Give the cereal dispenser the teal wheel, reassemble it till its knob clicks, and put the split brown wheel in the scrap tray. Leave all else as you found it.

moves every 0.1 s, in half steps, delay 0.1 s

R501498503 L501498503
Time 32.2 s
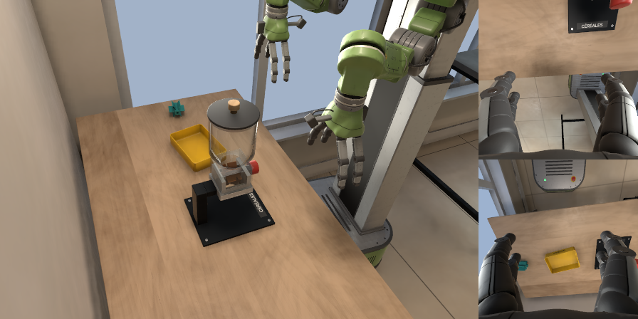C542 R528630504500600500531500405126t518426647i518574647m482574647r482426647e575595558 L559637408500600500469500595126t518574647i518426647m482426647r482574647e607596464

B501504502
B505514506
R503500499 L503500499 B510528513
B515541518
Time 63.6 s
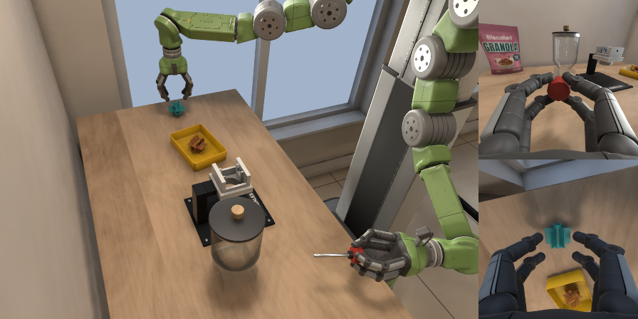C542 R450678533500600500597500525045t518469647i518530647m482531647r482470647e527606530 L573671368400500493493500600010t520513645i518487646m482490645r482512645e625635439

hold
R501506503t500503500i500498500m500497500r500502500
R498516504t500505499i500494499m500494499r500505499
R498530504t500502500i500498500m500498500r500502500
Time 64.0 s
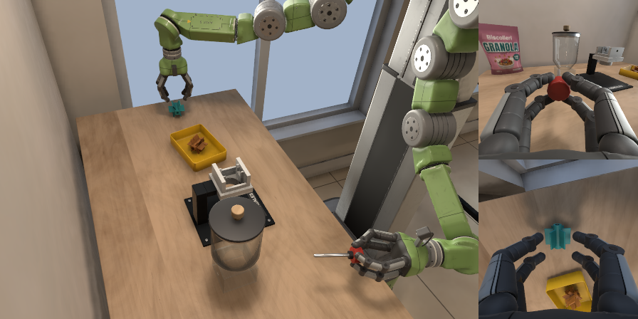C542 R450680534501600500597500525040t518472647i518528647m482529647r482471646e526607530 L573671368400500493493500600010t520513645i518487646m482490645r482512645e625635439

R499538502t500504499i500495499m500495499r500505499
R502534501t500508498i500489498m500489498r500511498
R502520501t500505500i500496500m500496500r500504500
Rt500503501i500497501m500497501r500503501
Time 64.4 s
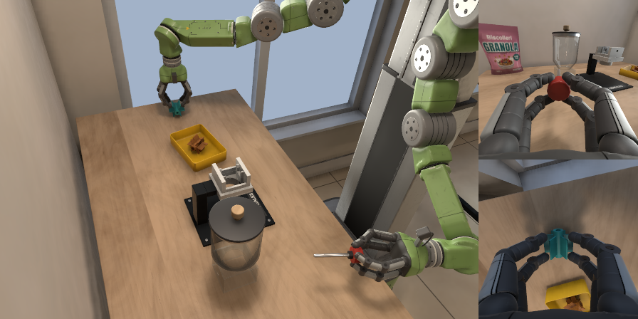C542 R450686534501600500597499525026t518479645i518520645m482522646r482478645e525608530 L573671368400500493493500600010t520513645i518487646m482490645r482512645e625635439

Rt500502501i500498501m500503501r500497501
R503498499t500504500i500496500
Rt500505500i500495500
Rt500505500i500495500
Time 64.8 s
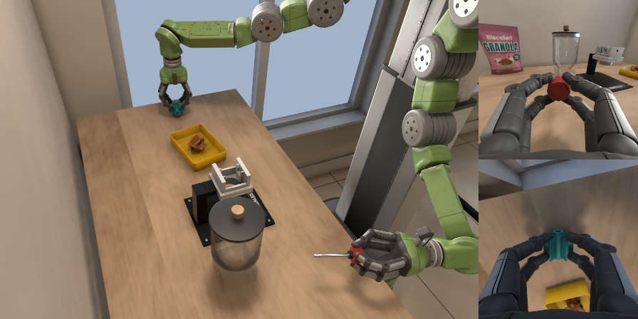C542 R450687534500600500597500525021t518482646i518519646m482524647r482476646e525608530 L573671368400500493493500600010t520513645i518487646m482490645r482512645e625635439

R502498501t500505500i500496500
Rt500505500i500495500
Rt500505500i500495500
Rt500505500i500495500
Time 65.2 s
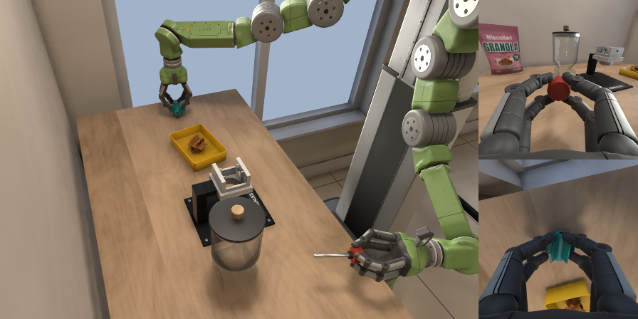C542 R450687534500600500597500525009t518488647i518513647m482524647r482475646e525608530 L573671368400500493493500600010t520513645i518487646m482490645r482512645e625635439

Rt500505500i500495500
R502496501t500505500i500495500
R502488501t500504500i500495500
R503476499t501502499i500496498m500495499r500504499
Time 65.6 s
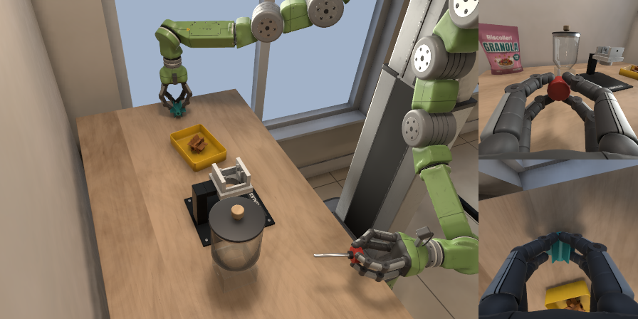C542 R450686534500600500597500525000t518494647i518508647m482524647r482475646e525608530 L573671368400500493493500600010t520513645i518487646m482490645r482512645e625635439

R505460489500502500500t501508496i500488495m500487497r500513497
R507446477500506500500t500502499i500497499m500496500r500504500
R514436453498516499500t500502500i500497500m500497501r500502501
R521436430498524499500m500498502r500501502
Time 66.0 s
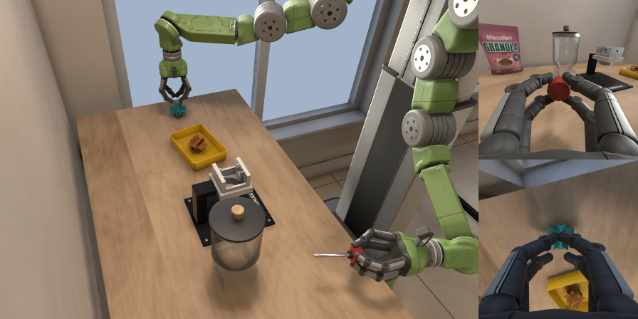C542 R451676529500600500598500520000t518494647i518507647m482518646r482482646e528607528 L573671368400500493493500600010t520513645i518487646m482490645r482512645e625635439

R526440415498528499500t500502500r500503501
R529444405498530499500i500497499m500495500r500505500
R531450401498532499500m500494500r500505500
R531456400498534499500m500494500r500505500e517490461 Le500502500
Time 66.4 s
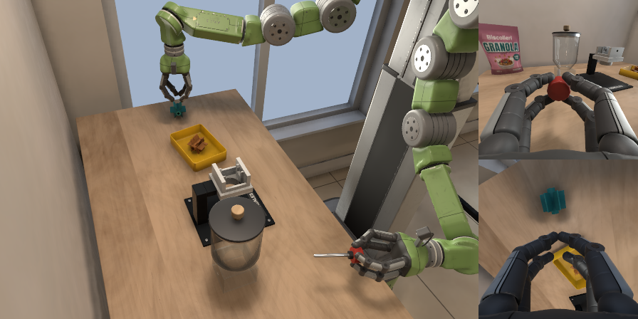C542 R456664510499600499600501498000t518494648i518507648m482513647r482486647e533607521 L573671368400500493493500600010t520513645i518487646m482490645r482512645e625635439

R534462399496534498500m500494500r500505500
R535464397496534498500m500494500r500505500
R537468398498534499500m500495500r500505500
R539468399498534499500r500505500
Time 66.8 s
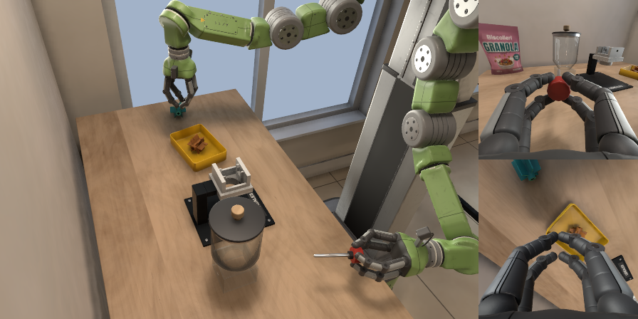C542 R463657489499600498597500474000t518494648i518507648m482506647r482492647e537606513 L573671368400500493493500600010t520513645i518487646m482490645r482512645e625635439

R540470400498532499500t500505498i500493497m500495498r500504498
R541470398497532501500
R542468400497534501500
R544466401498534499500i500493497m500495498r500504498
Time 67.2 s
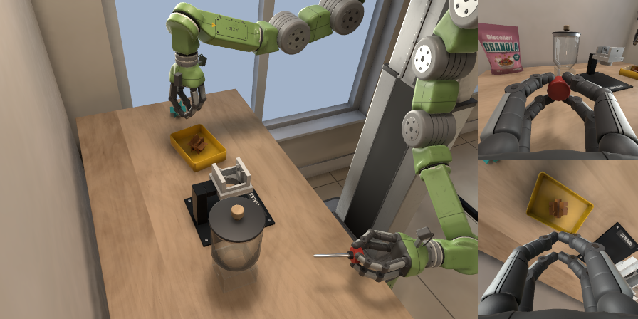C542 R470652470498600497589501455000t518494647i518507647m482505647r482492647e539606507 L573671368400500493493500600010t520513645i518487646m482490645r482512645e625635439

R545464404498534499500t500505498m500495498
R548466403498534499500i500492497
R551468405498534499500t500504497i500493497
R555468407499534497500t500504498
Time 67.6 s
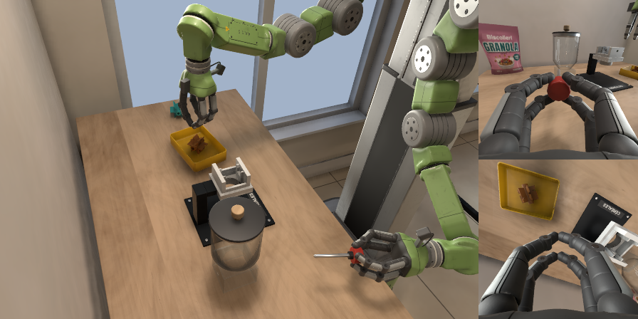C542 R481644447497600497573500432000t518495647i518507647m482505647r482492646e541603494 L573671368400500493493500600010t520513645i518487646m482490645r482512645e625635439

R560472409499536497500t500504498r500505498
R564480411501536498500t500504498m500495497
R564490415501536498500
R561500425501534498500i500494497
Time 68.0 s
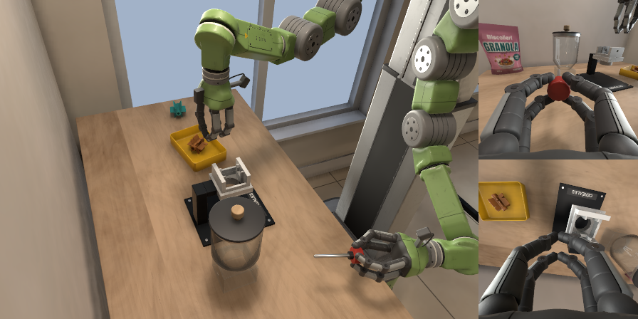C542 R494640428498600499553500415000t518494647i518506647m482505646r482492646e544600483 L573671368400500493493500600010t520513645i518487646m482490645r482512645e625635439

R550516444501526498500t500504498
R535526464499518497500
R520528483499510497500r500504498
R508526497t500503498m500496498
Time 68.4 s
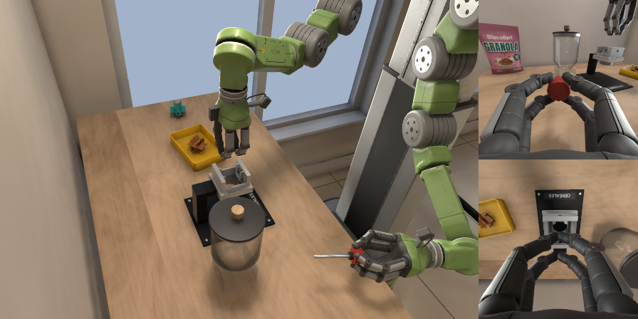C542 R502645419500600500540500408000t518494647i518506647m482505646r482492646e547602478 L573671368400500493493500600010t520513645i518487646m482490645r482512645e625635439

Ri500495498
R503504504
hold
hold
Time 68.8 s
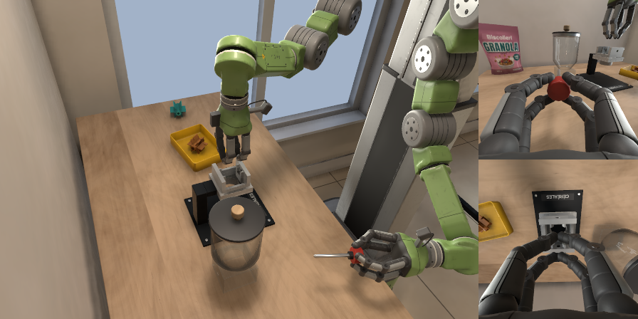C542 R502647418500600500540500408000t518494646i518506647m482505646r482492646e547603478 L573671368400500493493500600010t520513645i518487646m482490645r482512645e625635439

R496494509500496500500t500503498i500496498m500496498
R487488518498492499500t500495500i500503500m500504500r500497500
R474484534496484500500t500482501i500517501m500517501r500485501
R464482551495476502500t500475501i500526501m500525501r500477501
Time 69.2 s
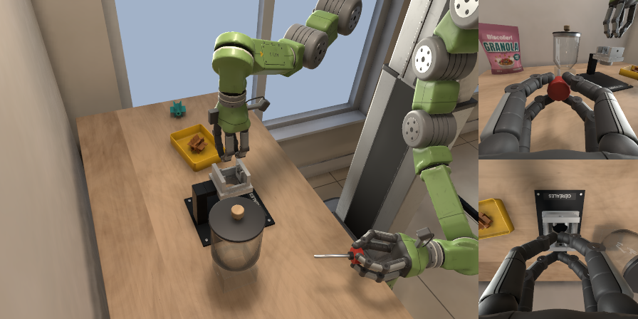C542 R499645421500600499545499411008t518487647i518510647m482510646r482488646e546603481 L573671368400500493493500600010t520513645i518487646m482490645r482512645e625635439

R452488570496468503500t500480500i500523500m500522500r500480500e487496540 Le500502500
R443498584496464503500t500490499i500513499
R442508592496464503500
R442514596498464504500i500501500m500501500
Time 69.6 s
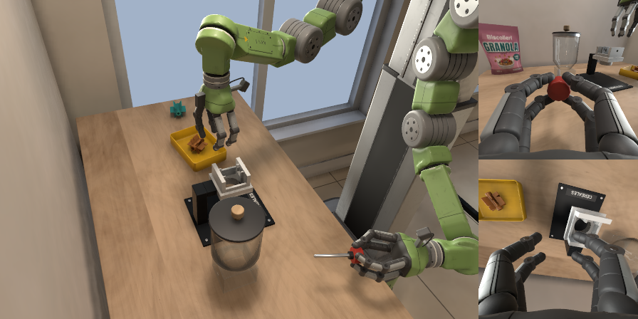C542 R488644437499600495565497424049t518467646i518532647m482531646r482469646e543604490 L573671368400500493493500600010t520513645i518487646m482490645r482512645e625635439

R444518597501464503500t500501500
R447520599501464503500
R449520600501466503500i500499500
R452520601501466503500t500501500
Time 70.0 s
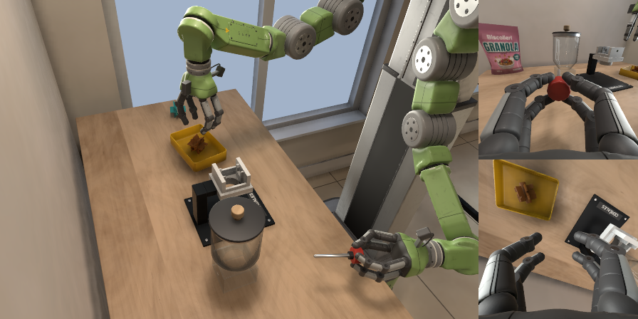C542 R478648455499600495581498441048t518468646i518532647m482531647r482469646e541605498 L573671368400500493493500600010t520513645i518487646m482490645r482512645e625635439

R456524603502466501500
R459524602502466501500
R462524604502468501500
R464522605502468501500
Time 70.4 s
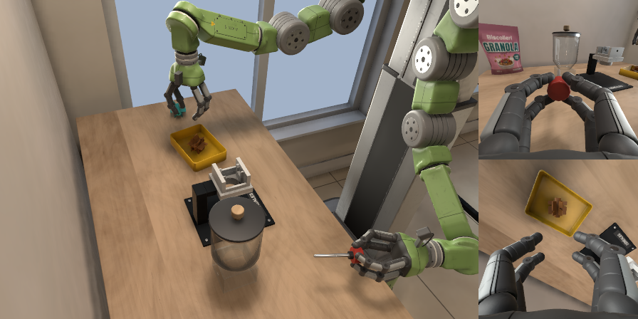C542 R468653476500600495593498462047t518469646i518532647m482531647r482469646e539606507 L573671368400500493493500600010t520513645i518487646m482490645r482512645e625635439

R464520605503468504500
R464520605504466502500
R468520607504466502500
R469522605504466502500
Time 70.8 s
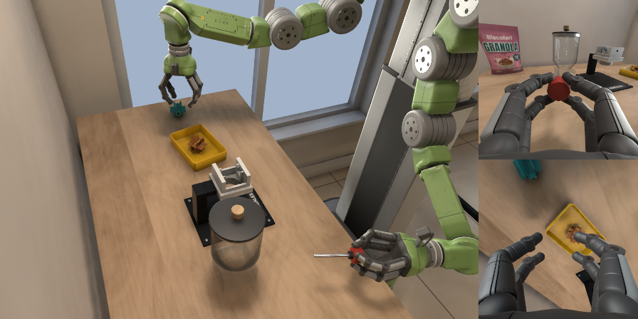C542 R460658500500600496599499488047t518469646i518532647m482531647r482469646e535606518 L573671368400500493493500600010t520513645i518487646m482490645r482512645e625635439

R471528604504468502500
R470534601504468502500
R472542598504470502500
R475548592504472502500
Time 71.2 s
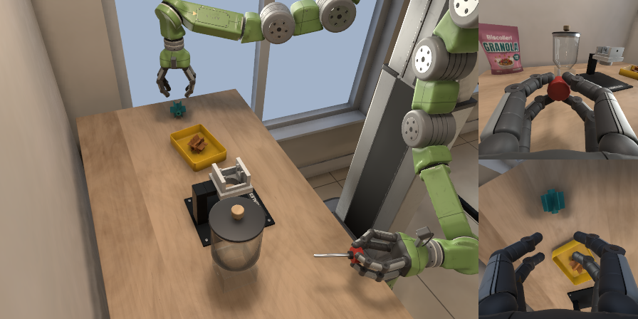C542 R454665521500600498599500511047t518469646i518532647m482531647r482469646e530606525 L573671368400500493493500600010t520513645i518487646m482490645r482512645e625635439

R482552573504476502500
R488550552504482502500
R496540527
R500528509
